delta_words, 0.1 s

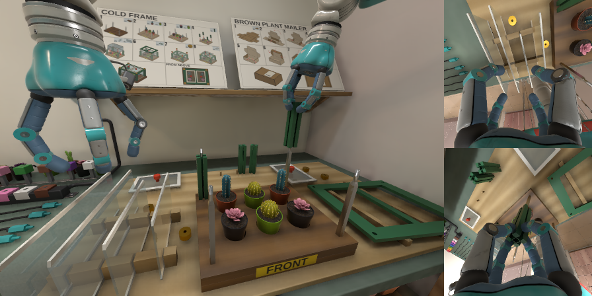R 177 9 369, -24 97 3, 20 8 -98, 17, tips 0 -15 123, 16 0 123, 0 15 123, -15 0 123. L -167 69 192, 0 100 0, 75 0 67, 61, tips 0 38 123, 37 0 123, 0 -37 123, -37 0 123. Base. Camera 1109, 0 29 96, 100 0 0

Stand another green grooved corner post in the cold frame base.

R right 1 down 11 close 15t500518489i476499486m499475484r527500482 L right 0 open 1t500501500i501500500m500499500r499500500 B500500500
